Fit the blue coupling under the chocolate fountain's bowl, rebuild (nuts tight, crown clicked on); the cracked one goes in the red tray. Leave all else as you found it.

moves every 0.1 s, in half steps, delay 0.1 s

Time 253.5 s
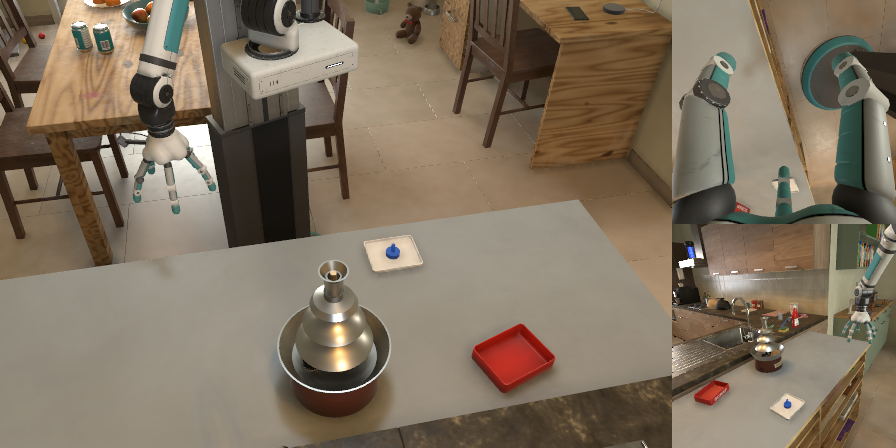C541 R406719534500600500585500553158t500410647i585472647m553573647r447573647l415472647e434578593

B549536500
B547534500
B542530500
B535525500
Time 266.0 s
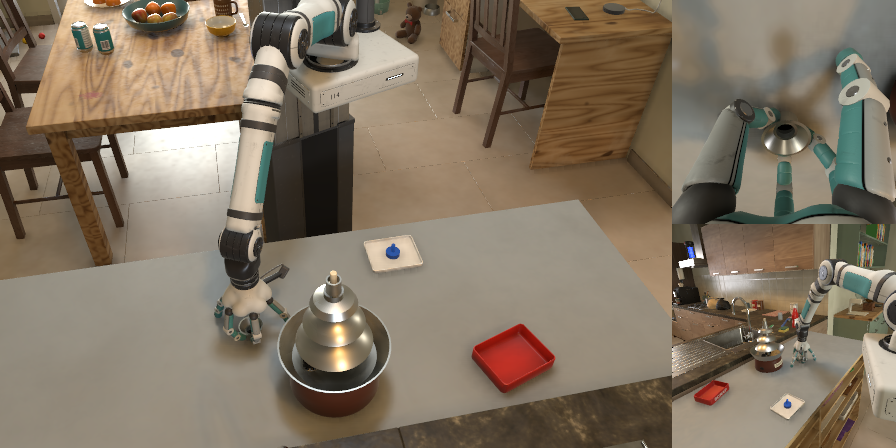C541 R452766465499600493477493403028t500479645i589471645m514518646r488518645l411471645e471629536

hold
Rt501518490m485483488r512489492
Rt500506497m495494497r504496498
Rt500499500m500500501r500501500
Rm500501500
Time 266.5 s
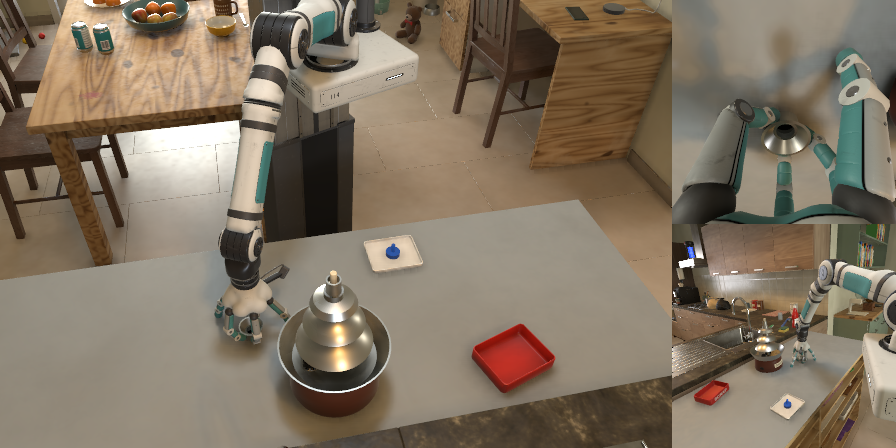C541 R452766465499600493477493403030t500478645i589471645m515519646r487519645l411471645e472629536

Rr500501500
Rt500500499m500501499
Rt500498499m501502499r499502499
R500498502t500492500i508497496m504506499r495506500l492498496
Rt500487501i513496492m507510500r491511501l485495491
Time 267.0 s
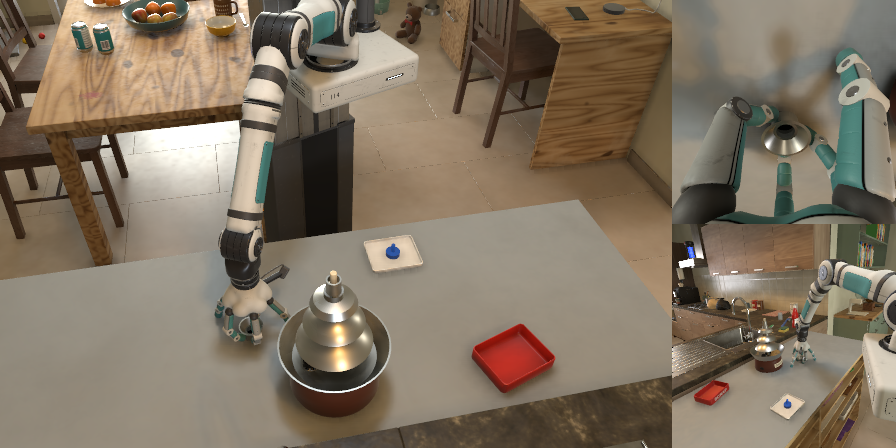C541 R452767465499600493477493403035t500476645i590471645m516521646r486521645l411471645e472629536

Rt500486501i513496492m507511500r491511501l484495490
Rt500488501i512496492m506508501l486495490
Rt500490501i512496491l490497492
Rt500492501i509497492l493498494
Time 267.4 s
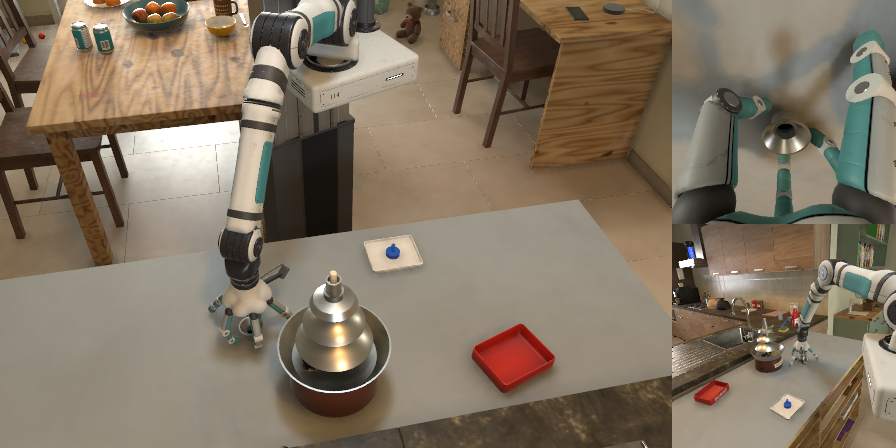C541 R452766465499600493477493403062t500462646i605466636m523532646r477532646l393465634e471629536

hold
Rt500495502i503499497m500501500r499501501
Rl498499499
hold
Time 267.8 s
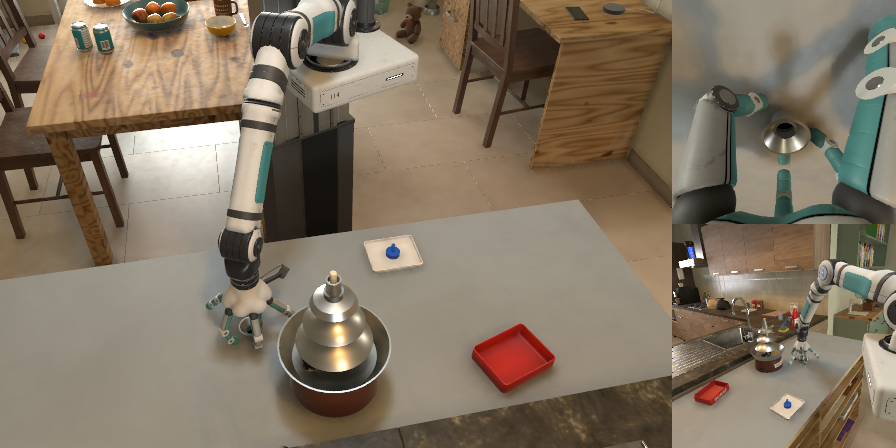C541 R452766465499600493477493403067t500458646i612464630m524533647r476533646l388464630e471629536

Rt500497501
Rt500498501
R502498504
R502476504
R500448504
R500420502t500502500
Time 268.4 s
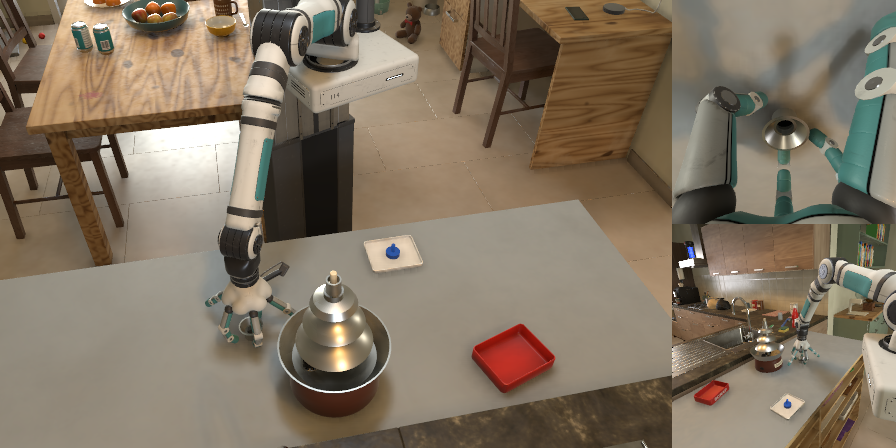C541 R452763465499600493477493403068t500456648i613463629m524533647r476534647l387463629e472628537

R500408502t500503499
R502398500
R506392500
R512390497500498500500
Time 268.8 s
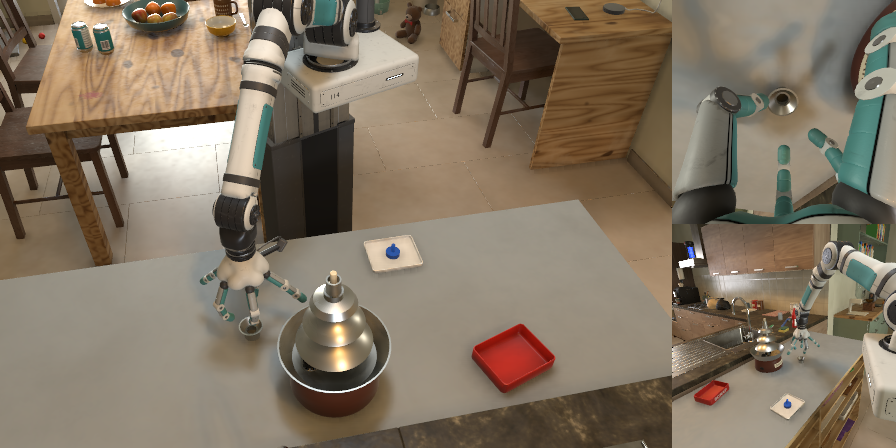C541 R452743465499600492477492403067t500459647i613463629m524533647r476534647l387463629e473614542

R519392491t500502500m499498500r502498500
R529396484502494500500t500505500m497496500r504495500
R538400481502492500500t500509500m495493500r505493500
R546406476502492500500t500511500m494491500r506491500
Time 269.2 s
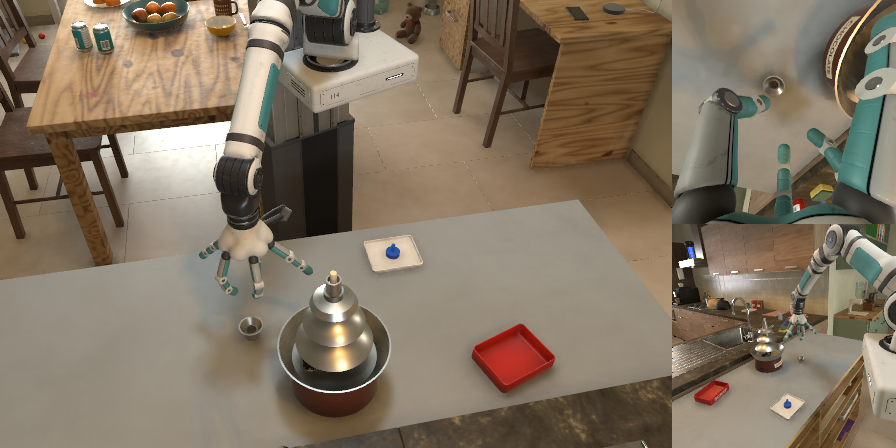C541 R456722462499600493479493402063t500461647i613463629m523532647r477532647l387463629e477602549

R555412470502492500500t500511500m493490500r507491500
R563420465502490500500t500511500m493490500r507490500
R569424461502488500500t500510496i498501502m494492496r506492496l502501502
R573430460502486500500t500501500i501500500m499499500r501498500l500501500
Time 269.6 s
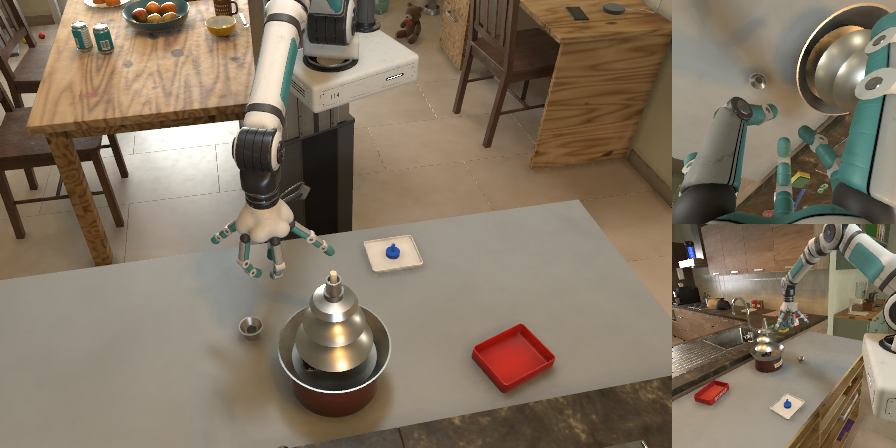C541 R469701454499600494487494401034t500475647i613463629m515520647r485521647l387463629e483598551

R574434458502486498500t500501500m499499500r501499500l500501500
R574434458500486498500t500508496i499500501m495494497r505493497l501500501
R574436458500486500500t500523486i496501504m487483488r513482488l505501505
R573438460502488500500t500498501i500500499m500501500r500500501l500499500
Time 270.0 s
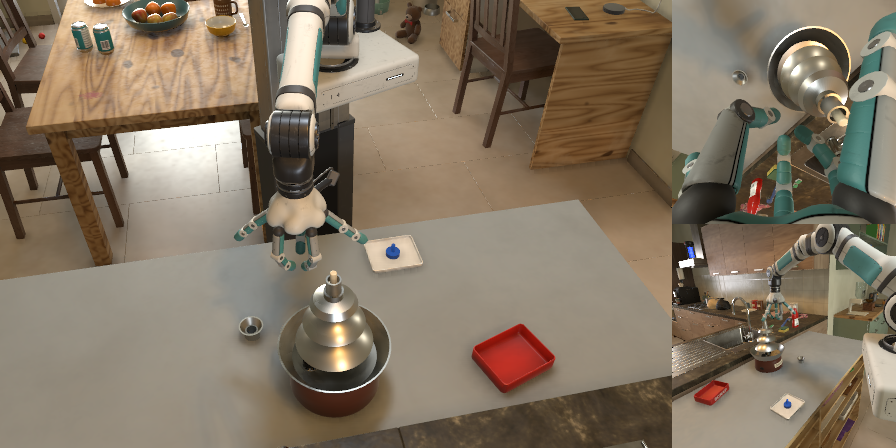C541 R485687444500600495498495400021t500482643i612464630m511516644r489515645l388464630e490601547

R569448463502488500500t500501500i499500500m498498499r502497499l502500501
R548482474500492500500t500486509i503499497m506509507r494510506l497499497
R525516488500496500500t500493504m504505504
R508520497
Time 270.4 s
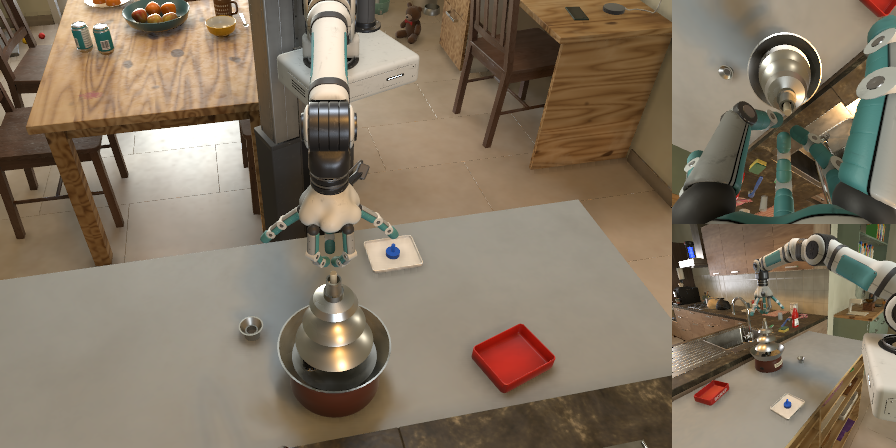C541 R498680436500600497505497400018t500482644i612464630m510514644r490513644l389464631e496610541

hold
hold
hold
R500516504
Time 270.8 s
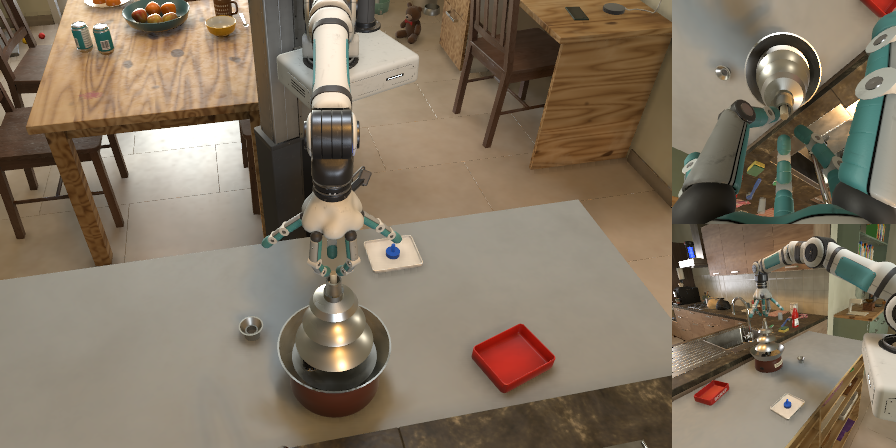C541 R498682436500600497505497400027t500478646i613463629m513517646r487517646l387463629e496612540

R502534502500500498500t500502500m499499500r501499500
R502536502i499500501
R500526504t500506498i497501503m497496498r503496498l502501502
R500512504t500502500i499500500m499498500r501498500l499500500
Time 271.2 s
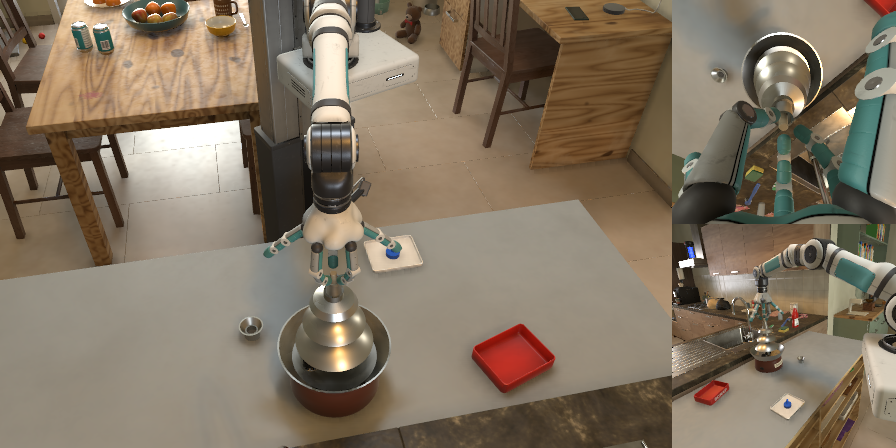C541 R499689436501600497505497400025t500480646i613463629m512517646r488517646l387463629e496613539

Rt500504498i499500501m498497498r502497498l501500501
Rt500499501i502500499m501501501r499501501l499500499
Rt500501500i501500500m500499500r500499500l501500500
Rt500504498i498501502m498497499r502497499l501500501
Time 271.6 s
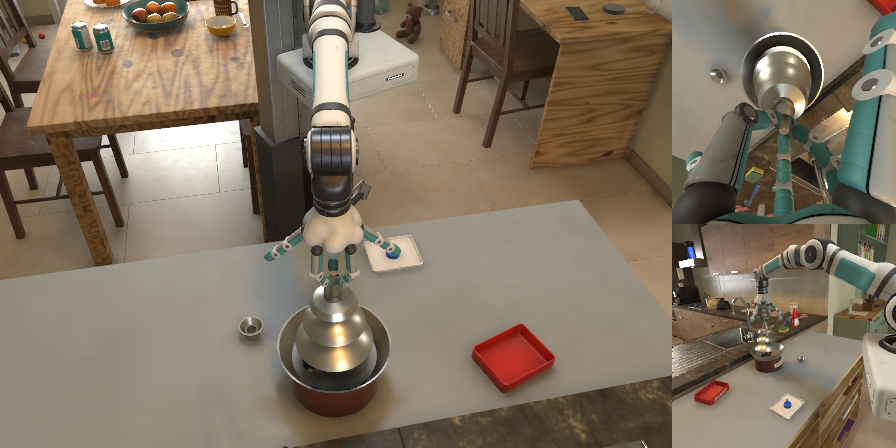C541 R499690436501600497505497400020t500482646i613463629m511515646r489515645l389464631e496613539

Rt500501501i500499500m499499501r501499501l498499498
Rt500503501i501499499m498498501r502498501
Rm498498501r501498501
Rt500504500m497496500r503497500
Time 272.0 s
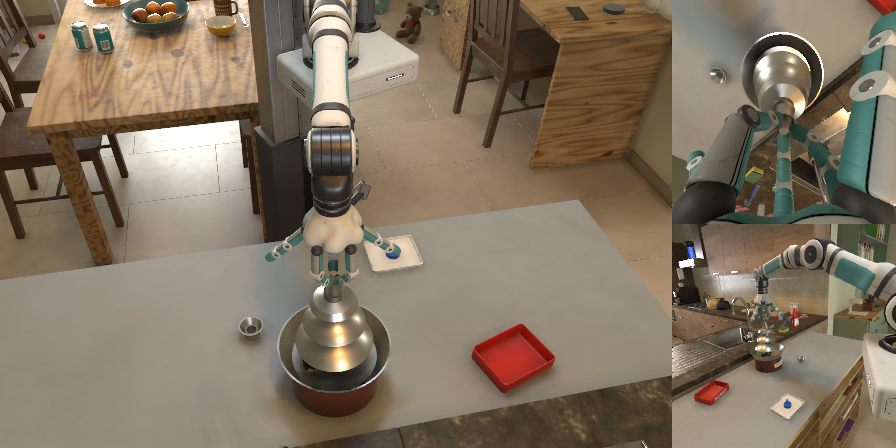C541 R499690436501600497505497400017t500484646i612463629m510513646r490513646l389464631e496613539

Rt500505500m497496500r503496500
Rm497496500r503496500
Rt500501499m499499499r501499499
Rt500505496i499501501m496495496r503495496l500501500
Rt500511493i495502504m494492494r506492494l503501503
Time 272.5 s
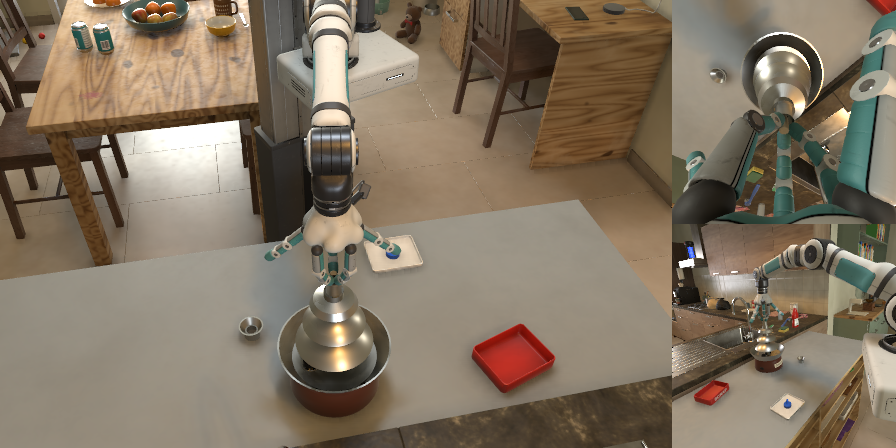C541 R499689436501600497505497400009t500488647i613463629m508510648r492511647l389464631e496613539

Rt500513492i493503506m493491493r507491493l506502505
Rt500512493i494502505l507502506
Ri494502505m493491494l507502505
Ri494502505l506502505
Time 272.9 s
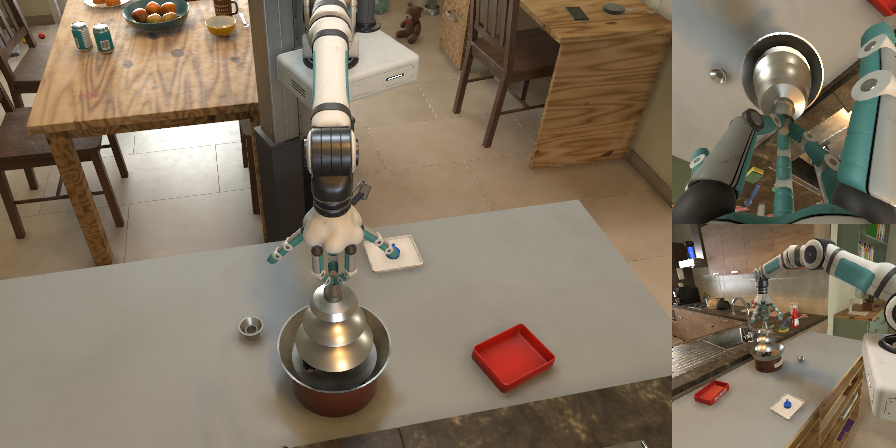C541 R499690436501600497505497400007t500489646i607465634m507509646r493510646l394466635e496613539

Ri494502504
Ri494502504l505502503
Ri494502504l503501502
R500490504i493502504e500494500
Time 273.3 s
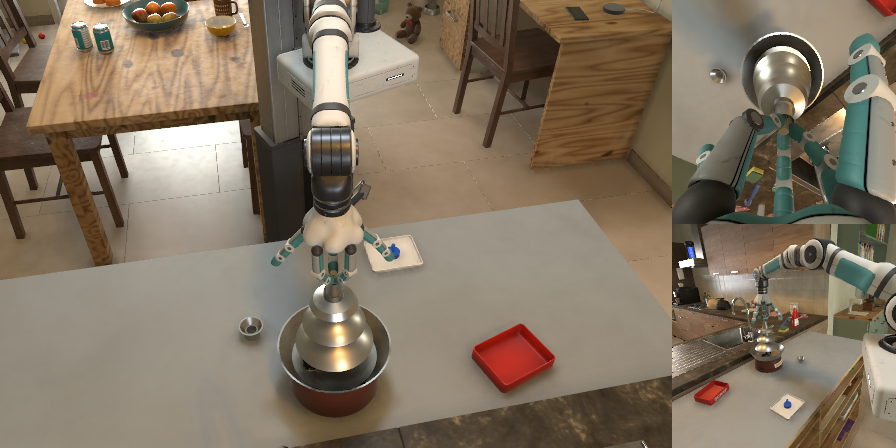C541 R499690436501600497505497400007t500489646i600468640m507509646r493510646l400468640e496613539

R500478504l503501502e500482500
R500466502l502501501e500470498
R500456502i497501501e500460498
R500446502e500456500
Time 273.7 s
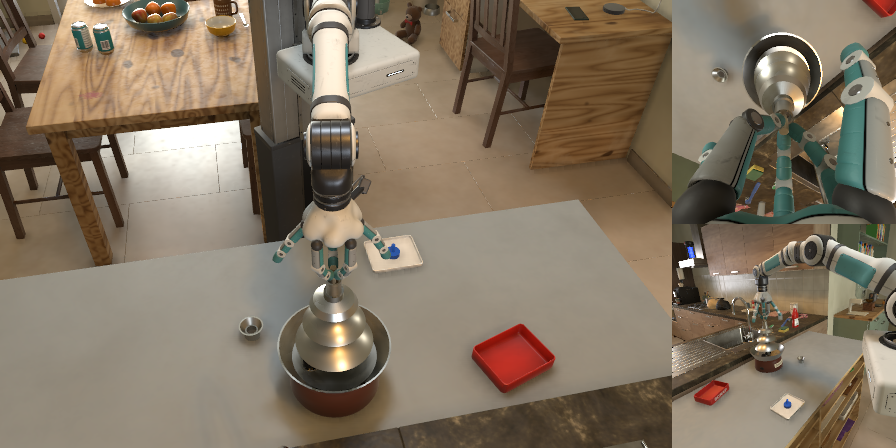C541 R499686436501600497505497400007t500489646i593470643m507509646r493510646l404469642e496609539

R500440504i497501501l502500501e500454500
R500444504e500456500
R500450504e500458500
R500454502e500460498
